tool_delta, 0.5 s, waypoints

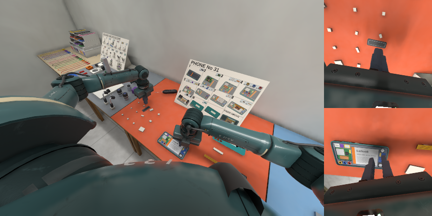R 105 509 231, 0 100 1, 95 0 -31, 19. L -107 495 515, 0 100 0, 71 0 71, 0. Base. Head 28 47. Camera 559, 0 73 68, 100 0 0

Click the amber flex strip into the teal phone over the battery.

R494594499501498430500 L500500500 B500500500
